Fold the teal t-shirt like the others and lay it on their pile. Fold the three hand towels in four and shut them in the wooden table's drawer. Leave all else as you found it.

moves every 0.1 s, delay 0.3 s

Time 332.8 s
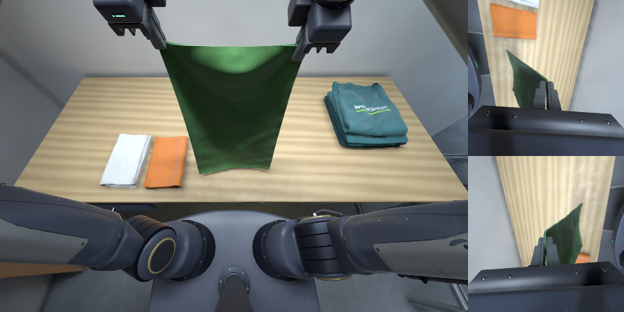C561 R532554337501591541499541409003e571531252 L465548338500591541501459591003e422533261 E500560

R501498520504500500500 L500499520504500500500
R500498520504500500500 L500499520504500500500
R500498520504500500500 L500498520504500500500
R500498519504500500500 L500498519504500500500
R500498519504500500500 L500499519503500500500
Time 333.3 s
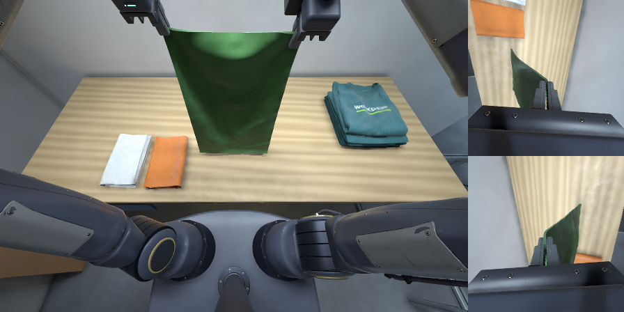C561 R532554348501589546499546411003e561529254 L466547348500589546501454589003e424533267 E500560

R500498519504500500500 L500498519504500500500
R500498520504500500500 L500498520504500500500
R501499520504500500500 L500498520504500500500
R500498520504500500500 L500498519504500500500
R500498519504500500500 L501498519504500500500
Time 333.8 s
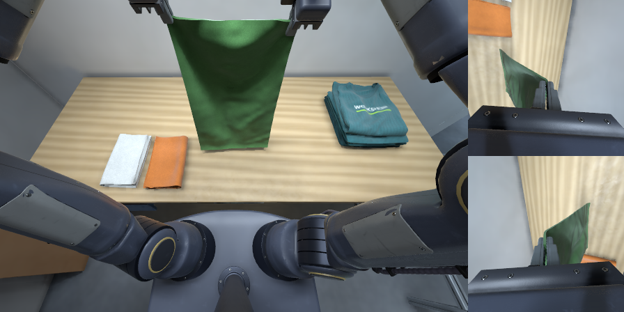C561 R532553360501585552499552415003e553528259 L466547361500585552501448585003e427533273 E500560

R500498518504500500500 L501498518503500500500
R501499515 L500498515503500500500
R500498510502500501500 L500499510
R500498504 L500499504
R501499500501500500500 L501499500501500500500
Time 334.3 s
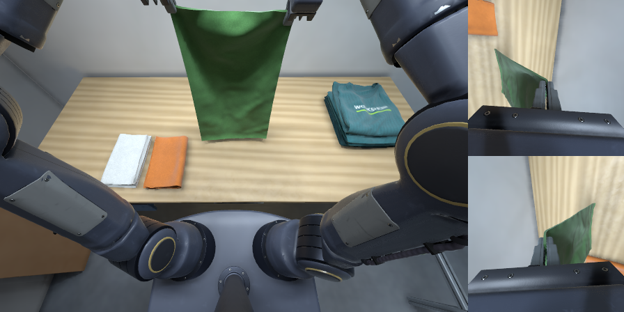C561 R532553371501582557499557418003e548529265 L466547372500582557501443582003e429534279 E500560

hold
R500499498
hold
hold
R501499498
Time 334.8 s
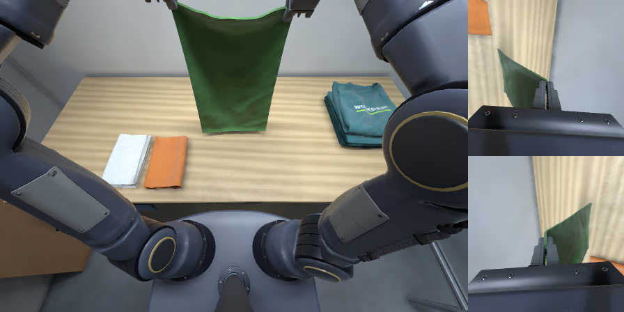C561 R532553374501581559499559419003e547529267 L466547375500581559501441581003e430535281 E500560

R501498498
hold
hold
L500499498
hold
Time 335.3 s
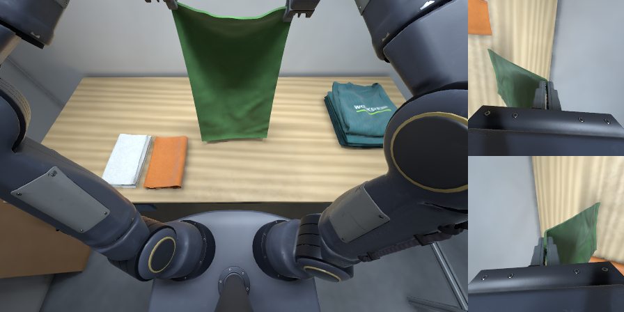C561 R532552374501581559499559419003e547529267 L466547375500581559501441581003e430535281 E500560

hold
hold
hold
hold
hold
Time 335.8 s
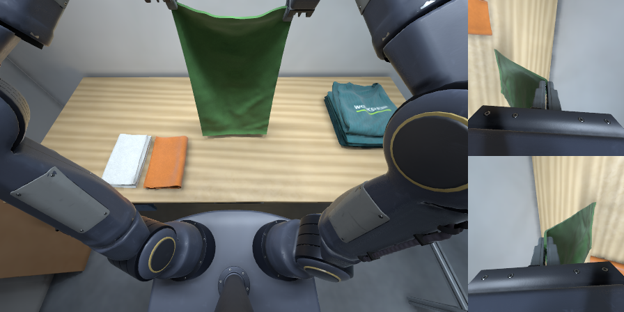C561 R532552374501581559499559419003e547529267 L466547375500581559501441581003e430535280 E500560

hold
hold
hold
hold
hold
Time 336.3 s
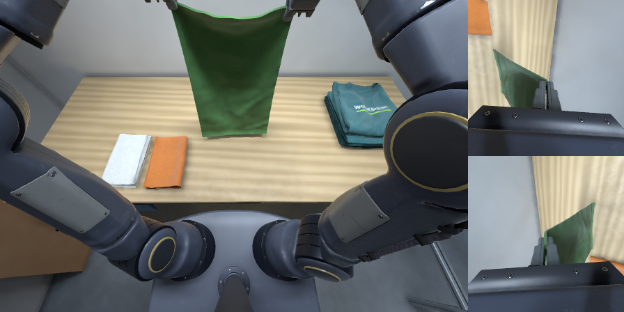C561 R532552374501581559499559419003e547529267 L466546375500581559501441581003e430535280 E500560

hold
hold
hold
hold
hold
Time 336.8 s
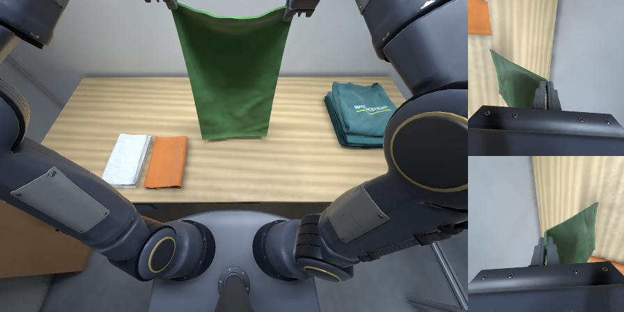C561 R532552374501581559499559419003e547529267 L466546375500581559501441581003e430535280 E500560

hold
hold
hold
hold
hold
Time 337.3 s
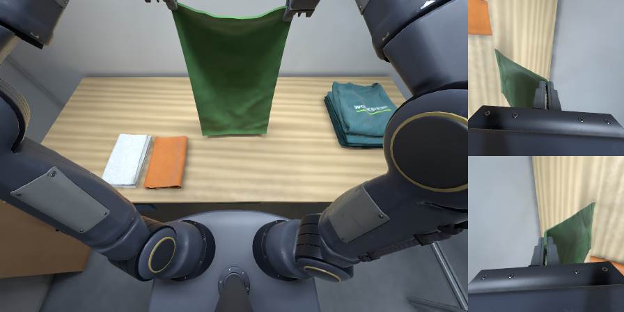C561 R532552374501581559499559419003e547529267 L466546375500581559501441581003e430535280 E500560

hold
hold
hold
hold
hold
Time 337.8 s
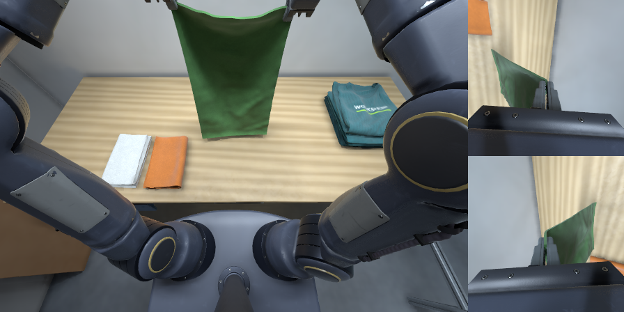C561 R532552374501581559499559419003e547529267 L466546375500581559501441581003e430535280 E500560

hold
hold
hold
hold
hold
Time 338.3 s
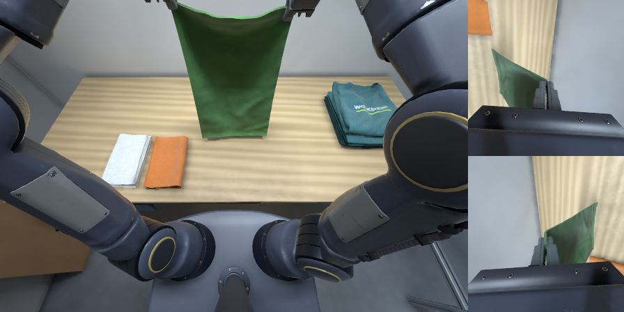C561 R532552374501581559499559419003e547529267 L466546375500581559501441581003e430535280 E500560

hold
hold
hold
R501502496 L501501497500500500500
R501505494499500500500e499499495 L501504494499500500500
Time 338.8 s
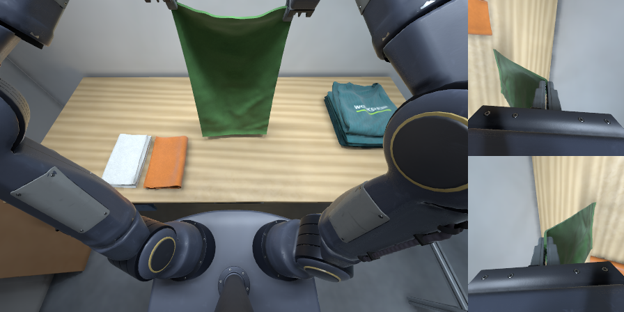C561 R532552374501581559499559419003e547529267 L466546375500581559501441581003e430535280 E500560

R500508491 L500507490498500500500
R499510488498500500500 L500509487498500500500
R500510486498500500500 L500510486498500500500
R501510486497500500500 L500510486497500500500
R500509485497500500500 L500508485497500500500
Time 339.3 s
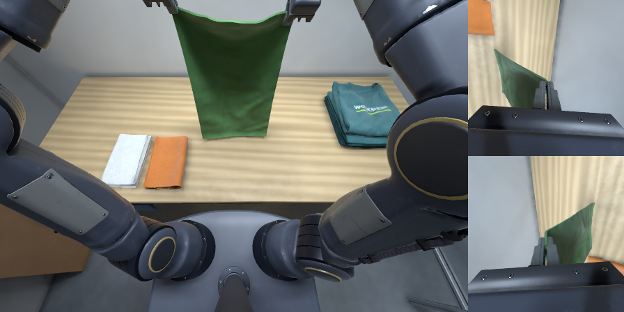C561 R532555372501582558499558418003e547529264 L466549373500582557501443582003e429534279 E500560

R500507484497500500500 L500507484497500500500
R500505482497500500500 L500505482496500500500
R501505482496500500500 L501505482496500500500
R500504483496500500500 L501504482496500500500
R500504482496500500500 L500503482496500500500
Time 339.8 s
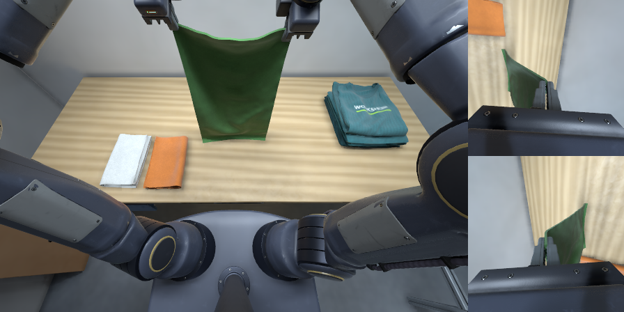C561 R532560366501584554499554416003e552528260 L466553366500584554501446584003e426533273 E500560

R500504481496500500500 L500503481496500500500
R500504482496500500500 L501503482496500500500
R500502486497500500500 L501503486497500500500
R501502490497500500500 L500502490498500500500
R500501494
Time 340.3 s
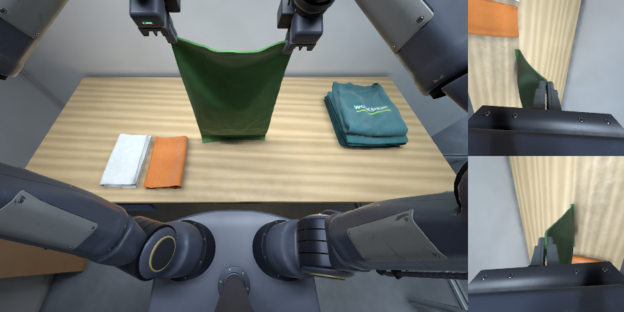C561 R532563356501588547499547412003e558528256 L466556356500588547501453588003e424533269 E500560

L500499497499500500500
R500499498
hold
hold
hold
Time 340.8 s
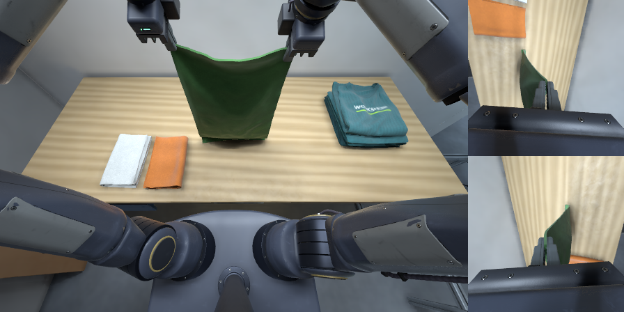C561 R532564352501590544499544410003e560529255 L466557352500590544501456590003e424533267 E500560

hold
hold
hold
hold
hold
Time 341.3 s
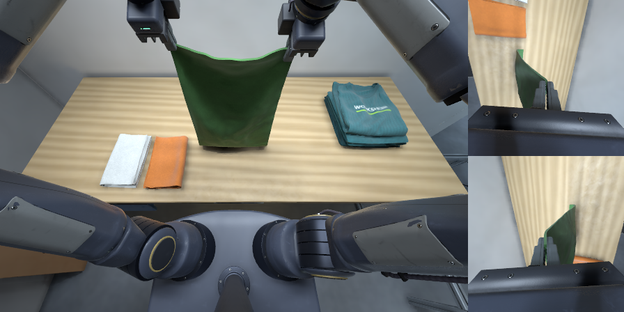C561 R532564352501590544499544410003e560529255 L466557352500590543501457590003e424533267 E500560

hold
hold
hold
R500499498 L500499498
R500498497 L500497497
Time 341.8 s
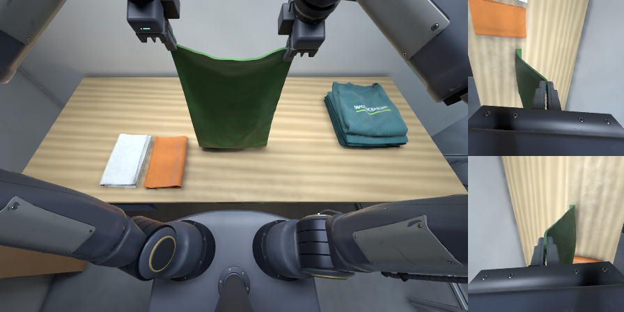C561 R532564352501590544499544410003e560529255 L466557352500590543501457590003e424533267 E500560

R500498496 L500496494
R501498495 L500494493
R501498495 L501494493
R500497495 L501494493
R500497495 L500494493
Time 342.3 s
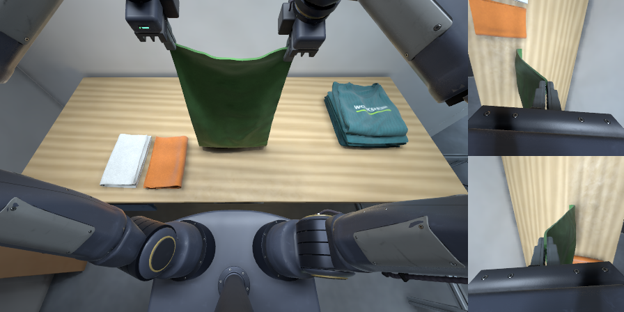C561 R532563351501590544499544410003e561529255 L466557351500590543501457590003e424533266 E500560

R500497495 L499494493
R500498496 L500495494
R500499496 L500496496501500500500
L500498497
hold
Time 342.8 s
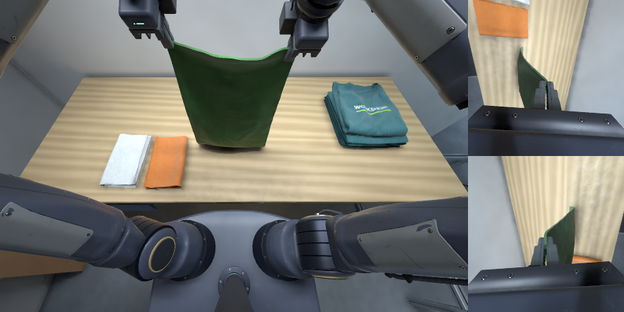C561 R532562350501590544499544410003e563529254 L466554349500590543501457590003e423533265 E500560

hold
L500499499
hold
hold
hold
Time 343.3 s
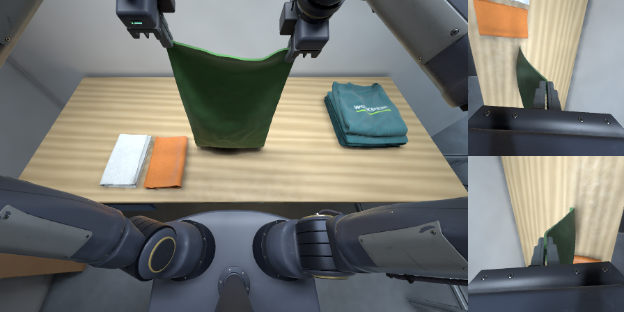C561 R532562349501590544499544410003e563529254 L466553347500590544501456590003e423533264 E500560

hold
hold
hold
hold
hold
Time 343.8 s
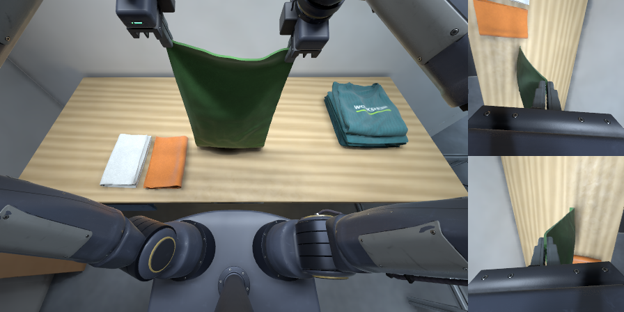C561 R532562349501590544499544410003e563529254 L466553348500590544501456590003e423533264 E500560

hold
hold
hold
hold
hold
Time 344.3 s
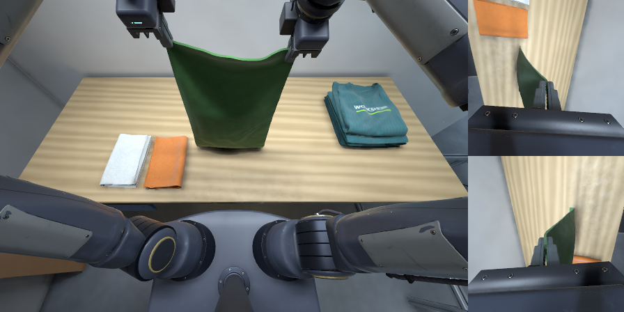C561 R532562349501590544499544410003e563529254 L466553348500590544501456590003e423533264 E500560

hold
hold
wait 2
R499502496499500501500 L500503496499500500500
R499505493 L499508494
R498509489498499500500 L497514491498500500500
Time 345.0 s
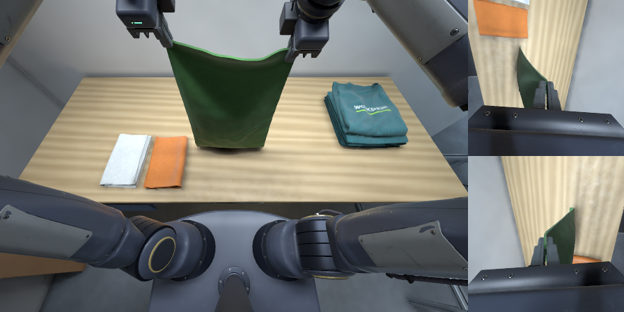C561 R532562349501590544499544410003e563529254 L466553348500590544501456590003e423533264 E500560

R497513486 L496518488
R496515484497500500500 L496519487497501500500
R497516483496500500500 L498520485496501500500
R498516483496500500500 L498519484496500500500
R498517482496500500500 L498518483496500500500
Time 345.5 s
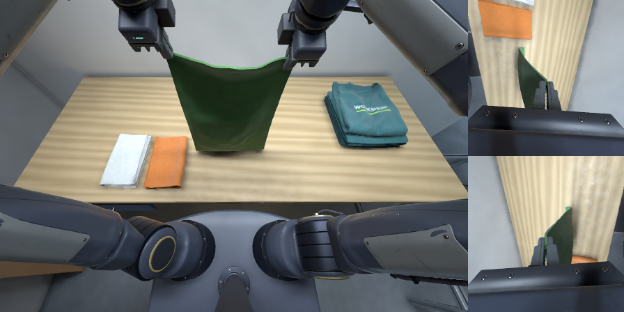C561 R531566345500591542500542409003e568530253 L464559345500591542501458591003e422533260 E500560

R498517481495500500500 L498518483495500500500
R498517482495500500500 L498518483495500500500
R499517483495500500500 L498517483495500500500
R499518482495500500500 L498517482495500500500
R498517482495500500500 L498517482495500500500
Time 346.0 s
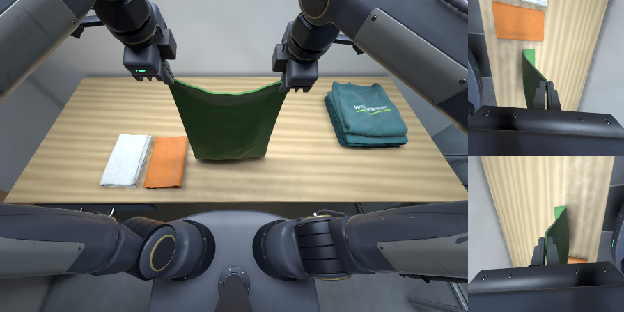C561 R530576336500593535499535407003e575532253 L463569337501594535501465594003e420533253 E500560

R498517482495500500500 L499518482495500500500
R498518482495500500500 L498518483496500500500
R498517482496500500500 L498517483496500500500
R499517482496500500500e512506504 L498517483495500500500
R499518482495500500500e511505505 L499517483495500500500
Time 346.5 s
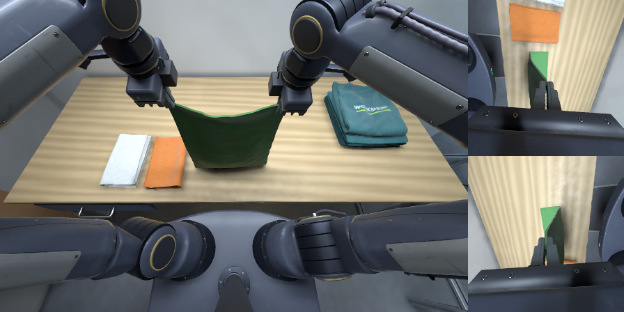C561 R529585327500596527499527404003e581534254 L462579328501596527501473596003e419534248 E500560

R499517483495500500500e509504503 L500517483495500500500
R499517483495500500500e507503502 L499517482496500500500
R500517482495500500500e507504501 L499517482496500500500
R500517482495500500500e507503501 L500517482495500500500
R500517483496500500500e506503501 L500517483495500500500
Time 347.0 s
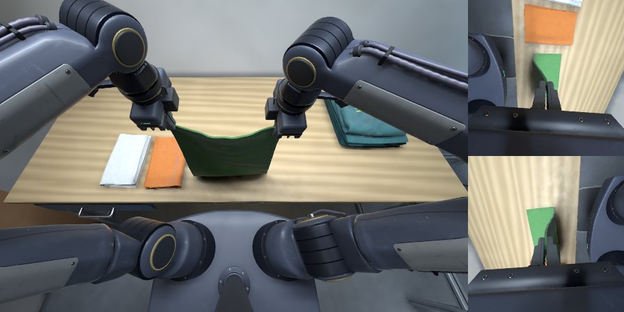C561 R528594319500598520499520402003e586536255 L461588320501598520501480598003e418535243 E500560

R499517483496500500500 L500517483496500500500
R499518482495500500500 L499518482496500500500
R500517483495500500500 L499517483495500500500
R500517483496500500500 L499517483495500500500
R500518482496500500500 L500517483495500500500
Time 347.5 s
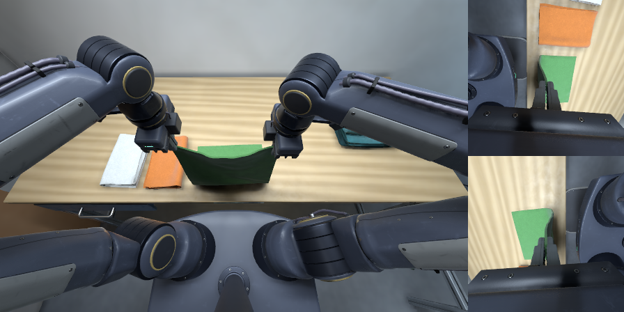C561 R527605309500599512499512401003e590538256 L461599310500599511501489599003e417536238 E500560

R500518482495500501500 L500517482496500500500
R500516483495500501500 L500517483496500500500
R500513487497500500500 L500513487496500500500
R500509491498500500500 L499508491
R499504495 L499504495499500500500
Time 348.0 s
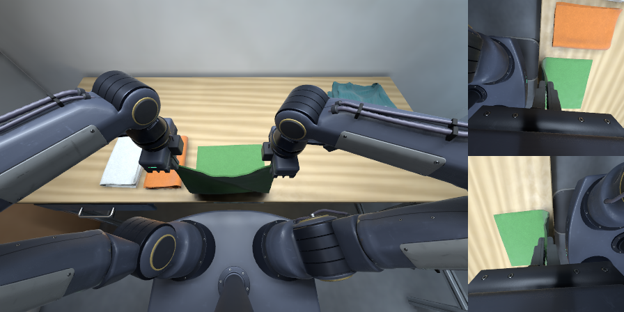C561 R527615300500600503499503400003e591539256 L461608301500600503501497600003e417537236 E500560

R500501498499500500500
hold
R500499500
hold
hold
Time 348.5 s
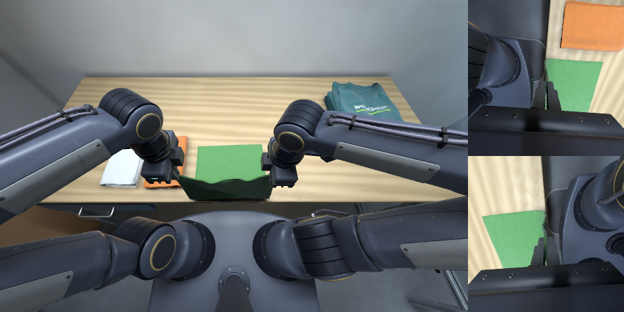C561 R527619296499600500499500400003e591539256 L460613297500600500501500600003e416537235 E500560

hold
R500500500
hold
hold
hold
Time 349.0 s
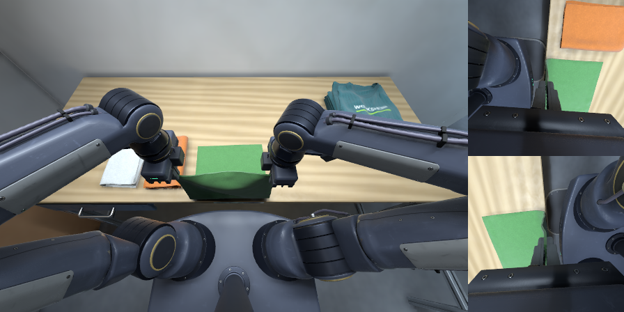C561 R527619296499600500499500400003e591539256 L460613297500600500501500600003e416537235 E500560

hold
hold
hold
hold
R500502503499500500500 L500503503499500500500
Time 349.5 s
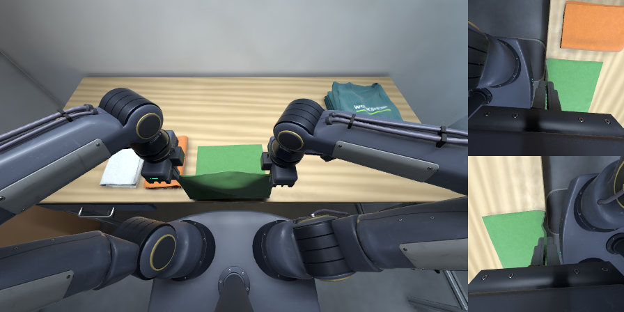C561 R527619296499600500499500400003e590538256 L460613297500600500501500600003e416537235 E500560

R500505506497500500500 L500506507498500500500
R500509510496500500500 L500509513496500500500
R500511514495500500500 L500512516495500500500
R500512517494500500500 L500514518494500500500
R501512517494500500500e435484497 L500514518494500500500
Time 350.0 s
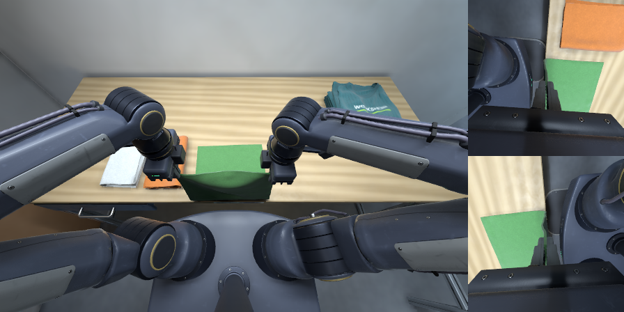C561 R527620298500600498499498400003e587537255 L460614298500600498501502600003e417536237 E500560

R501512517495500500500 L500514519494500500500
R501513517495500500500 L501513518494500500500
R501513516494500500500 L501513518495499500500
R500512515495500500500 L500514517495499500500
R500512515495500500500 L500514517495500500500
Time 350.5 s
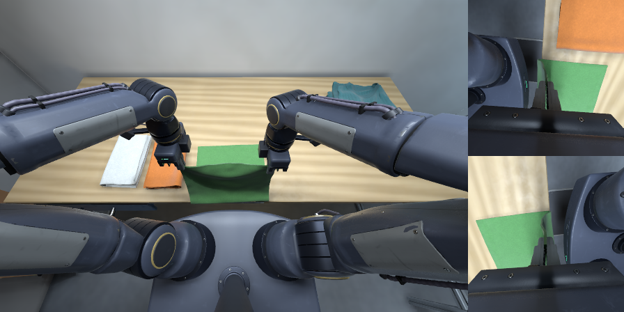C561 R528627307500599486499486401003e558528254 L461622309500599486501514599003e420533256 E500560

R501512516495500500500 L500514517495501500500
R501513517495500500500 L500514517495500500500
R500513516495500500500 L501514517495500500500
R500513515495500500500 L501514517495500500500
R501513515495500500500e482512529 L500514516495500501500
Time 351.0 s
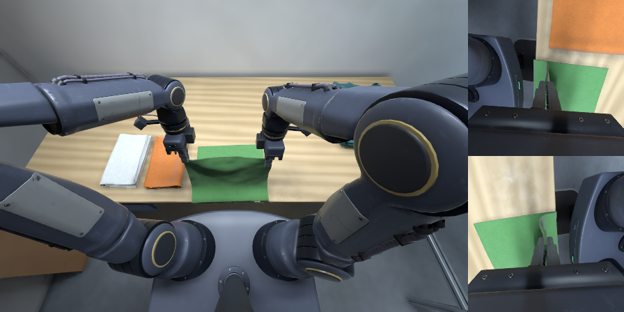C561 R528634316500597476499476403003e540530267 L461630319500597476501524597003e423534274 E500560

R501512516495500500500e483514528 L500514516495500501500
R500512516495500500500 L500514516495500500500
R500513515495500501500 L500514517495500500500
R500513515495500501500 L501514517495500500500
R501513515495500500500 L501515516495500500500
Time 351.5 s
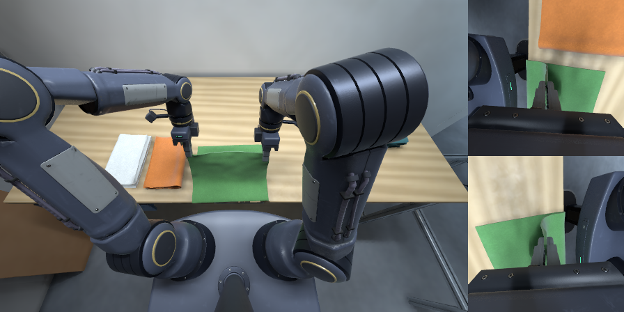C561 R528641325500594467499467406003e530536282 L461638328499594466501534594003e426539290 E500560

R500514515495500500500 L500516515495500500500
R500514514495500500500 L499516515495500500500
R501514514495500500500 L500516515495500500500
R500514514495500500500 L500516515495500500500
R500514514495500500500 L500516515495500500500
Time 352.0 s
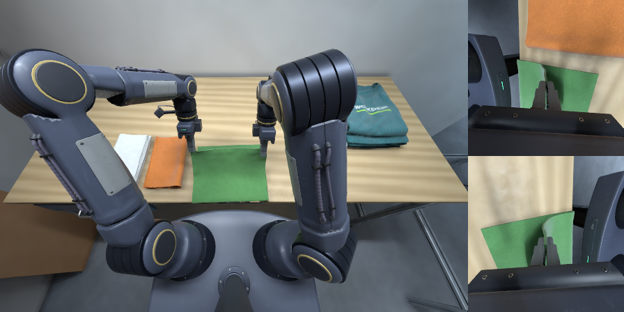C561 R528648333500591459499459409003e526544297 L461645336499591458501542591003e429548304 E500560

R500514514495500500500e494524524 L500516515495500500500
R501514514495500500500 L500517514495500500500
R501514514495500500500 L500517514496500500500
R500515513495500500500 L500517514496500500500
R500515513496500500500 L500517513496500500500
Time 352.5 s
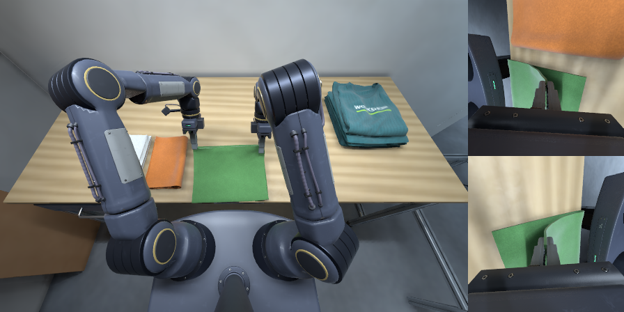C561 R528657342500586449500449414003e524556309 L461655346499586449501551586003e432559317 E500560

R500515512496501500500 L500518512496500500500
R500515512496501500500 L500519513496500500500
R500515511496500500500 L500518512496500500500
R500512509497500500500 L500514509497500501500
R501508506498500500500 L501510506498500501500
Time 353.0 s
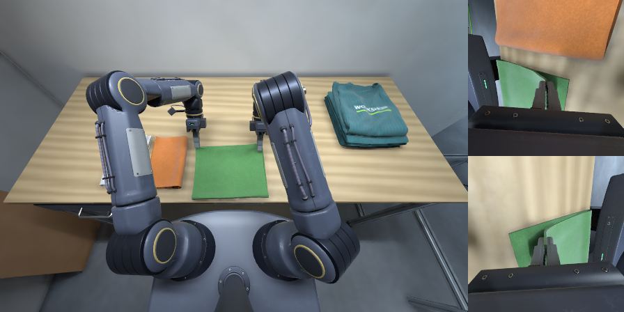C561 R528664348500582442499442418003e524568320 L461664353500582443501557582003e435572327 E500560

R501504502 L501504502
R500501500
hold
R500499499
hold
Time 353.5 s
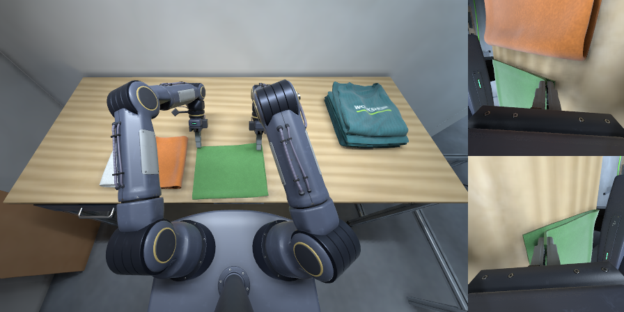C561 R528670353500579439499439421003e525577325 L461671357499579438500562579003e438582332 E500560

hold
R501499499
hold
R501499499
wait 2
R502496500500500500521 L502497500500500500519
R503493502 L503494501
hold
R501498500
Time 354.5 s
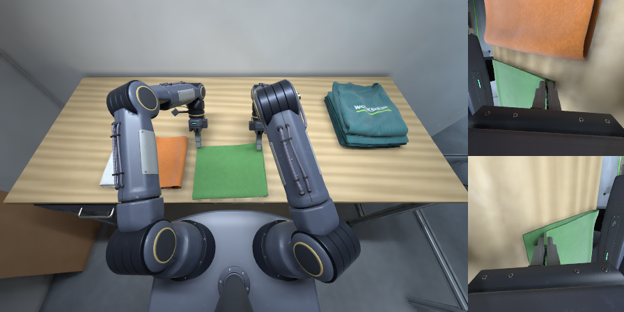C561 R528670353500579439499439421003e525577325 L461671357499579438501562579003e438581332 E500560

L500499499
hold
hold
R500493503501500501500 L500493503502500500500
R500486507503500501519e499495497 L500486507503500500521
R501480507506502500500 L502479510505498500500
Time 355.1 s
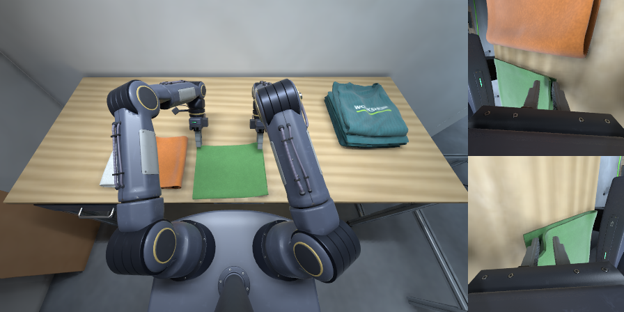C561 R529668354500579439499439421024e526577325 L461670358499579438501562579022e439581331 E500560

R501478505508504498500 L505478511507496501500
R502481497508507497500 L509481509508493503500
R502486488509511496500 L512486505508489504500
R502490483509513495500 L513490503508487505500
R502491482509513495500 L513491502508487505500
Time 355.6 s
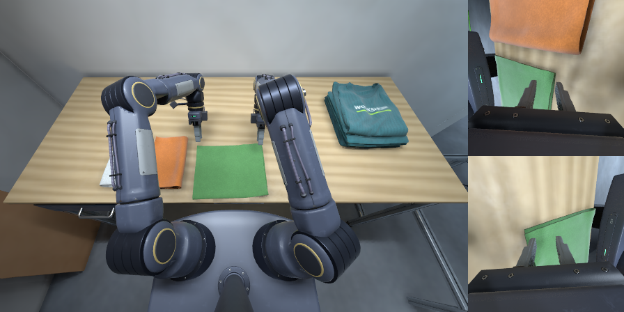C561 R529661357498583445497445417042e526571322 L462662362500583444498556583041e439576329 E500560

R502491481509513496500 L514491502508488505500
R503491481509513495500e494476472 L513491502508487505500
R502490481509513495500e493479471 L514491502508487505500
R502490481509513495500 L513491502508487505500
R503491481509513495500 L513491502508487505500
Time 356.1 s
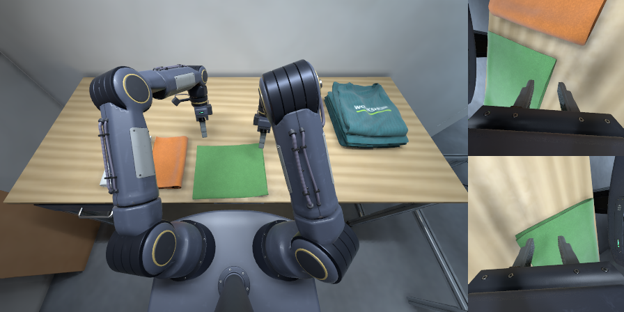C561 R530656349495592460473460412043e524555309 L469657365503591458475542587043e440567325 E500560

R503491482509513495500 L513490503508487505500
R503490482509513495500 L513491503508488505500
R503491482509512495500 L512491503508488505500
R502493485507509496500 L510492501506490504500
R501495490505506498500 L507494501504493503500
